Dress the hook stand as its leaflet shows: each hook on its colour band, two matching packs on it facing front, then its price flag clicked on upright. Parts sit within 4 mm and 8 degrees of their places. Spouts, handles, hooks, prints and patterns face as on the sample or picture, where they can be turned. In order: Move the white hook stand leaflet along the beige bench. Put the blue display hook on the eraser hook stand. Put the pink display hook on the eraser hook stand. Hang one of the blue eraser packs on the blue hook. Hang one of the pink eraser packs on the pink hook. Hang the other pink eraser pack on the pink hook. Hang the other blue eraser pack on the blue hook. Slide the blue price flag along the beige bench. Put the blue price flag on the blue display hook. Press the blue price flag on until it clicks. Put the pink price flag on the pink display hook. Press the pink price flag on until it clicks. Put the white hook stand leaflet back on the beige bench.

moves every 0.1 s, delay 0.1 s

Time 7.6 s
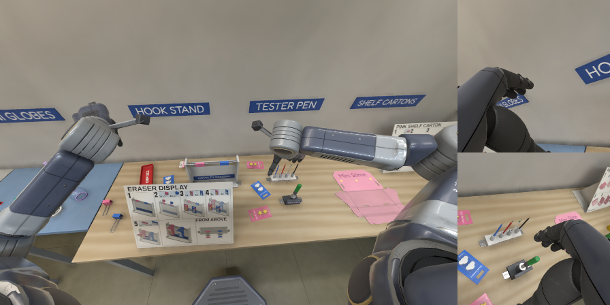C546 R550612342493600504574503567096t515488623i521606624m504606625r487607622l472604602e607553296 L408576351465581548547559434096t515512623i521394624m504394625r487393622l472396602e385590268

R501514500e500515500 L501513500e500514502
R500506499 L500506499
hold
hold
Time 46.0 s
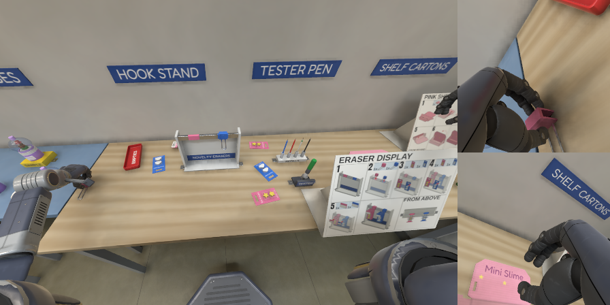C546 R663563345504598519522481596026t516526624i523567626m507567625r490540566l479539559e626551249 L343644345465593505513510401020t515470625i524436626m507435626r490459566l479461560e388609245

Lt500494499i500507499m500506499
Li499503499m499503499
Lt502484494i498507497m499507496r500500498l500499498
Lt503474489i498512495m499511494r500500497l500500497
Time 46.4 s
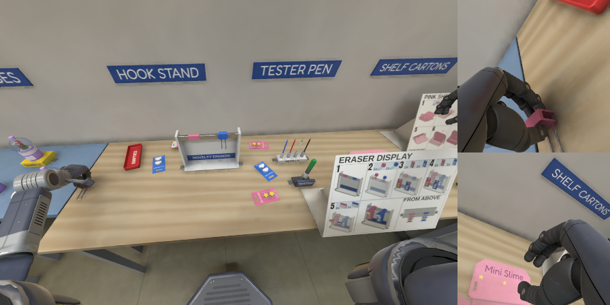C546 R663563345504598519522481596026t516526624i523567626m507567625r490540566l479539559e626551249 L344645345465593505513510401013t514468625i524440626m506440626r490459566l479461560e388609245

Lt504470487i498515494m499514493l501500497
Lr500500497l501500497
L500497499r500500497
L501492499l500500498
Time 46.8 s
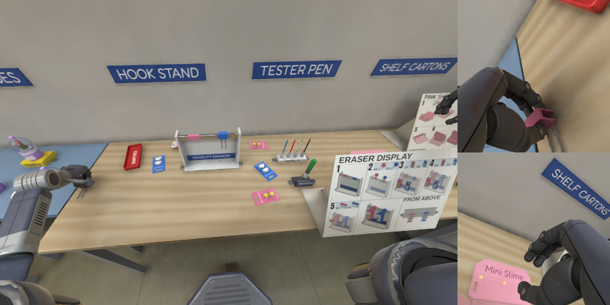C546 R663563345504598519522481596026t516526624i523567626m507567625r490540566l479539559e626551249 L344645345465593505513510401011t515466624i525441625m506440625r490459562l479461556e388609245

L504486499r500500497l500500498
L511481499
L521478499r499500497l500499498e497496497
L533476499
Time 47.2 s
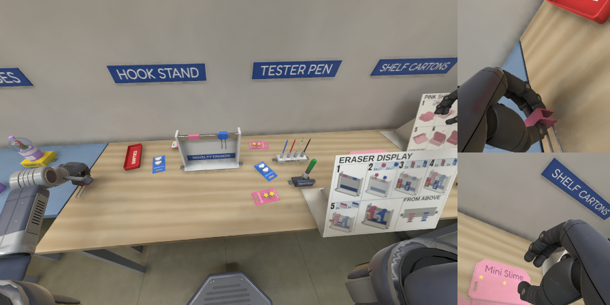C546 R663563345504598519522481596026t516526624i523567626m507567625r490540566l479539559e626551249 L347638345465593505513510401011t515466624i525441625m506440625r491460559l479461554e387608244

L542476500500501499500
L545479501r500499499l500499499
L546481502
L546482503499501499500e499498511
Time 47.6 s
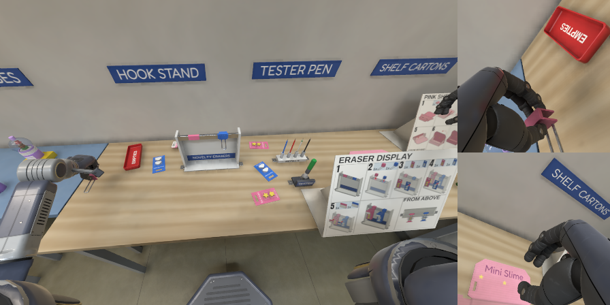C546 R663563345504598519522481596026t516526624i523567626m507567625r490540566l479539559e626551249 L365628346465594505512510401011t515466624i525441625m506440625r490459557l478459552e388609245

L546481504i496515494r500499499l500499499e498495514
L546480505500501499500e499494518
L545480506e499493521
L544480506500501499500r500499499e500492525
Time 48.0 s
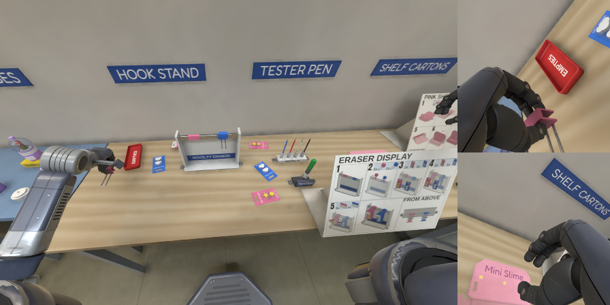C546 R663563345504598519521481596026t516526624i523567626m507567625r490540566l479539559e626552249 L386620348466594506511510401011t515466624i523440625m506440625r490458556l478458551e388607252

L544479507e501490529
L544478508500501499500e502487532
L544478509501501499500e504486535
L543478510e507485536
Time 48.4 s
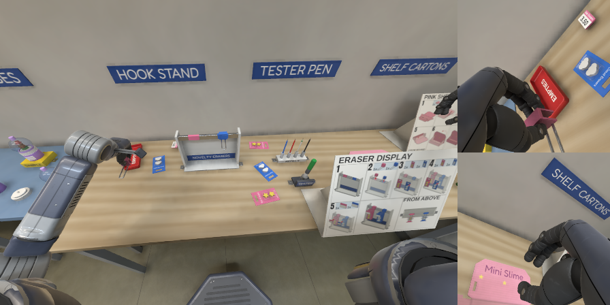C546 R663563345504598519522481596026t516526624i523567626m507567625r490540566l479539559e626552248 L404612350467594506510510401011t515466624i523440625m506440625r490457556l478458551e389603262

L542477510501501500500e510483538
L542477511501501500500e513481538
L542478512501501500500e516481538
L542478513502501500500e520480537
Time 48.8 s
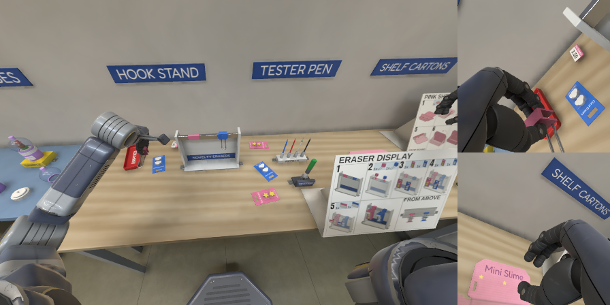C546 R663563345504598519522481596026t516526624i523567626m507567625r490540566l479539559e626552248 L425601356467594508508512401011t515466624i523440625m506440625r490457556l478458551e395594282

L542478513502501500500e524480536
L542478513502501500500e525480533
L543480514503501500500e528480531
L543483515503501501500
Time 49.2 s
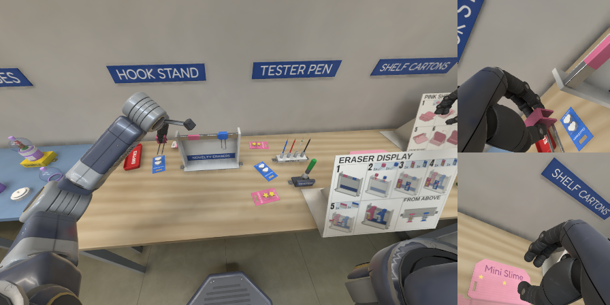C546 R663563345504598519522481596026t516526624i523567626m507567625r490540566l479539559e626551248 L444591362467594511507514401011t515466624i523440625m506440625r490457556l478458551e406585297

L542487515503502501500
L539493514503502501500
L532501512503501501500
L521510507
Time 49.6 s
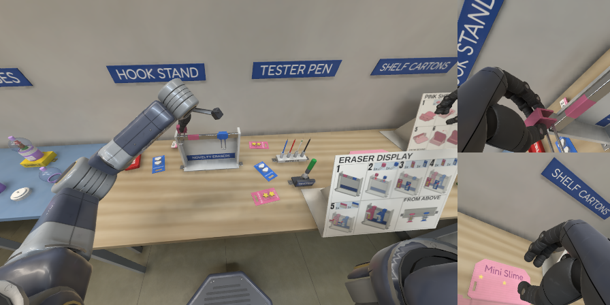C546 R663563345504598519522481596026t516526624i523567626m507567625r490540566l479539559e626551248 L463587369466593516505519402011t515466624i523440625m506440625r490457556l478458551e419580305

L510513503502501500500t503472488m500513494
L503507501
L499501499e499498500
hold
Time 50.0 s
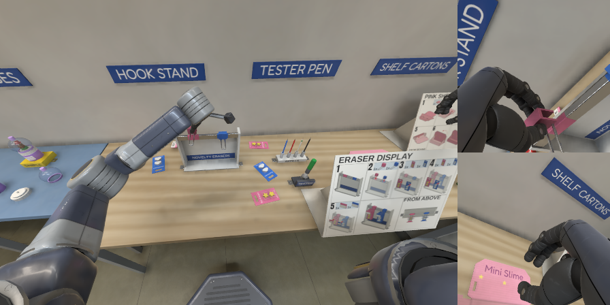C546 R663563345504598519522481596026t516526624i523567626m507567625r490540566l479539559e626551248 L467591371466592518504520402011t515466624i523441625m507440625r490457556l478458551e421582305

hold
L499500499
hold
L498500499
hold
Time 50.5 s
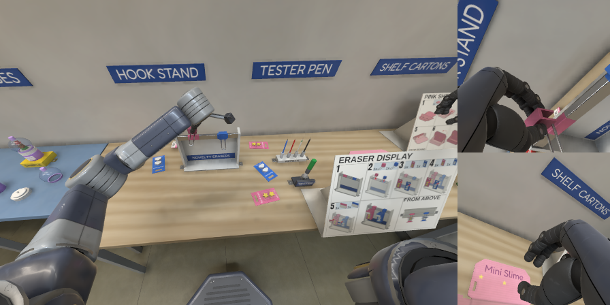C546 R663563345504598519522481596026t516526624i523567626m507567625r490540566l479539559e626551248 L467591371466592518504521402011t515466624i523441625m508440625r490457556l478458551e421581305

hold
hold
L498504499499498499500
L498508499498497498500
L499508500
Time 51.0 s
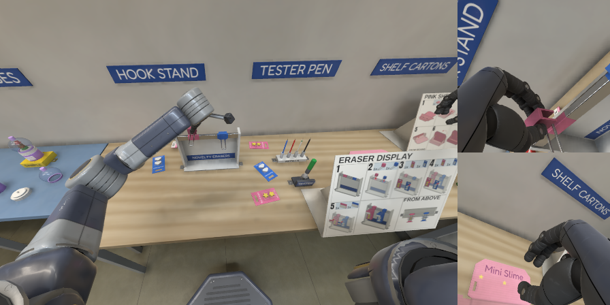C546 R663563345504598519522481596026t516526624i523567626m507567625r490540566l479539559e626551248 L467593371466593516506519402011t515466624i523441625m508440625r490457556l478458551e421582305

L499506500500500499500
hold
L499500499
L499500500499500500500
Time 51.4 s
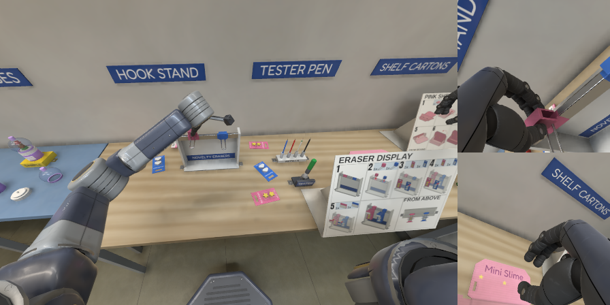C546 R663563345504598519522481596026t516526624i523567626m507567625r490540566l479539559e626551248 L467595371467593516506519402011t515466624i523441625m508440625r490457556l478458551e421583305

L499501501498500500500
L499502501496500499500
L499503501495500499500
L499505500495500500500
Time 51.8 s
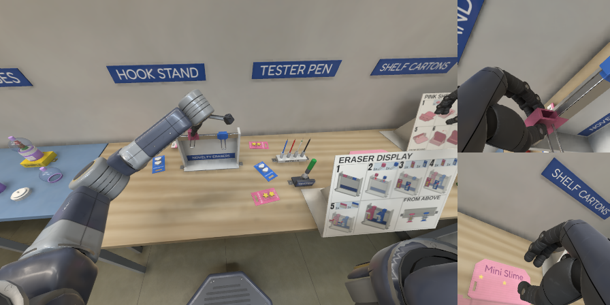C546 R663563345504598519522481596026t516526624i523567626m507567625r490540566l479539559e626551248 L467596372468594512507515401011t515466624i523441625m508440625r490457556l478458551e422583305

L499507499497500500500
L499508499
L498507499
L499506498
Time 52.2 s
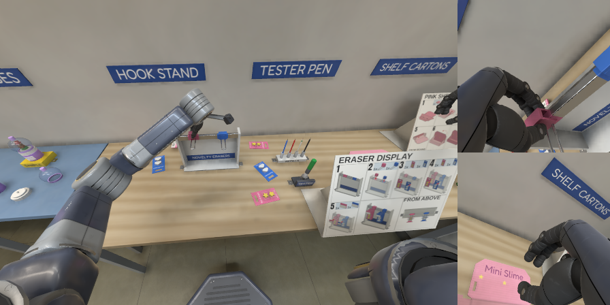C546 R663563345504598519522481596026t516526624i523567626m507567625r490540566l479539559e626551248 L467599372468594508506510401011t515466624i523441625m508440625r490457556l478458551e422584305

L499504498
L499502499
hold
hold
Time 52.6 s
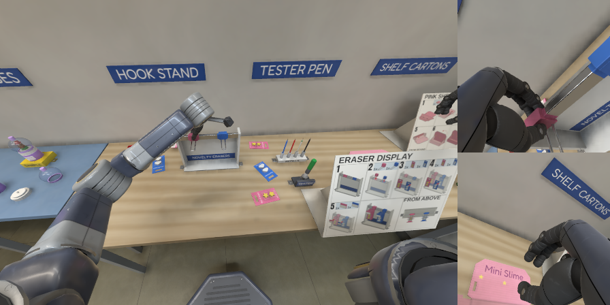C546 R663563345504598519522481596026t516526624i523567626m507567625r490540566l479539559e626551248 L467601372468594508506510401011t515466624i523441625m508440625r490457556l478458551e422585305

Lt501485495i499507497m499507497
L499499499t500501500i500501500m500501500
Lt500502500i500498500m500499500
Lt500502500i500497500m500497500
Lt500503500i500496500m500496500
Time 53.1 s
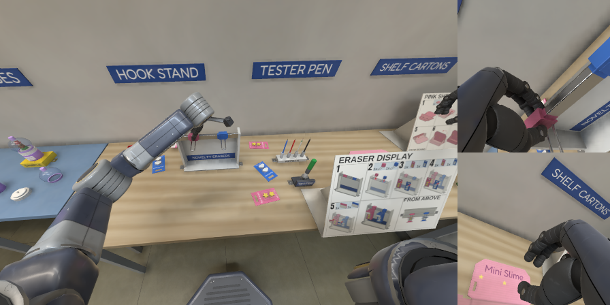C546 R663563345504598519522481596026t516526624i523567626m507567625r490540566l479539559e626551248 L467601372468594508506510401015t514469624i524438625m508438625r490457556l478458551e422585305

Lt500507500i500493500m500493500r500501502l500501501
Lm499495500r500503503l501503503
Lt501504500r500502506l500501504
Lr500501504l500501503
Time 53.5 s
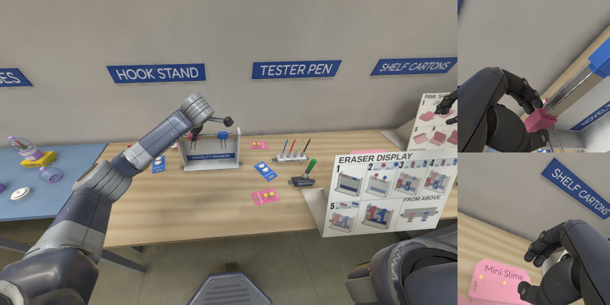C546 R663563345504598519522481596026t516526624i523567626m507567625r490540566l479539559e626551248 L467601372468594508506510401027t514475625i524432625m507432625r490460558l478460553e422585305

Lr500500503l500499504
L500496498r500500502l501501505
L500492498r500500502
L501487498r500500502
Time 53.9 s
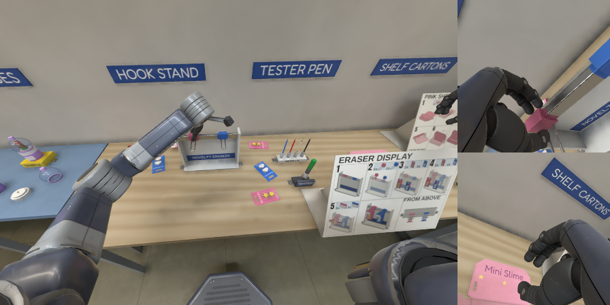C546 R663563345504598519522481596026t516526624i523567626m507567625r490540566l479539559e626551248 L467599372468594508506511401028t515475624i524432625m507432625r490460563l479461559e423584305

L501482499r500500502
L501478499r500500502e504483506
L501478498r500500502
L500486498
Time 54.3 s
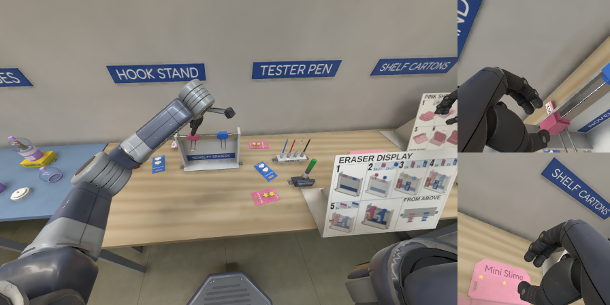C546 R663563345504598519522481596026t516526624i523567626m507567625r490540566l479539559e626551248 L468591372468594508507510401028t515475624i524432625m507432625r490460565l479461559e424578307

hold
L499499499
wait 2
Lt500503501i500495501m499503498
Lt500515502i498482502m499516486
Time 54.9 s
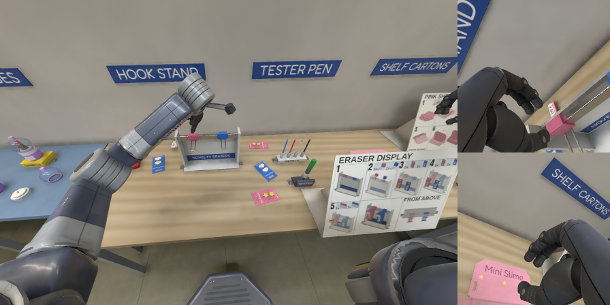C546 R663563345504598519522481596026t516526624i523567626m507567625r490540566l479539559e626551248 L468589372468594508506510401029t515476625i524431626m506433625r490460566l479461559e424578307

Lt500527501i495471501m499522470
Lt500532498i494470497m500519459
Lt500524497i494480496m501509465
Li496492497m501503483
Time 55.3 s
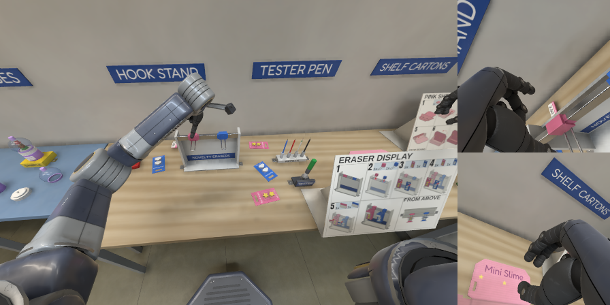C546 R663563345504598519522481596026t516526624i523567626m507567625r490540566l479539559e626551248 L468589372468594508506510401065t515508624i518400626m506456583r490460566l479461559e424578307

Lm500502493
Li499497499m500500496
hold
hold
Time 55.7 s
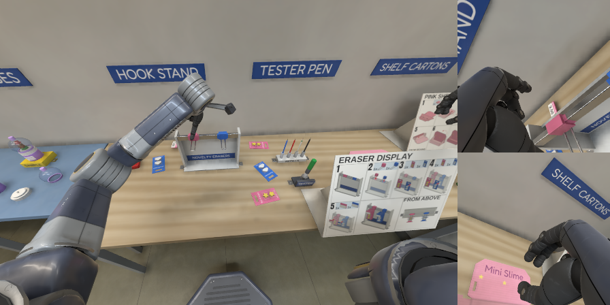C546 R663563345504598519522481596026t516526624i523567626m507567625r490540566l479539559e626551248 L468589372468594508506510401071t515512623i515396624m506457575r490460566l479461559e424578307

hold
hold
R489497498 L493492495500504500500t500487502i500507502
R478496497501500499500 L485485491500508500500t500483502i500511502
R467501496502499499500 L471485488500512500500t500485501i500511501
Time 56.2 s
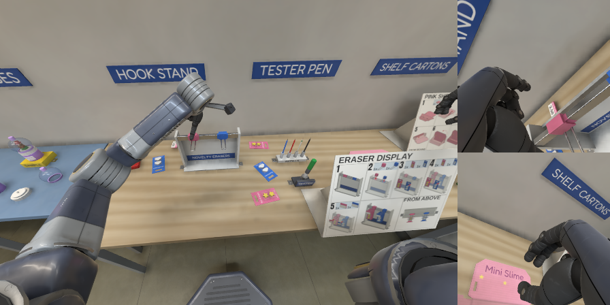C546 R660563345504598519522481596026t516526624i523567626m507567625r490540566l479539559e626552245 L466587371468594509502510401064t515506624i515398625m506457574r490460566l479461559e420577306

R459508497502498499500e501507482 L460490486500515501500t500489500i500512500
R454512496e500506481 L457497488500517501500t500492500i500510500
R452513495502499499500e500507483 L459502492501519502500t500494500i500510500
R452511495503499499500e499505482 L463506495501519503500t500491499i500505500m500500499r500500499
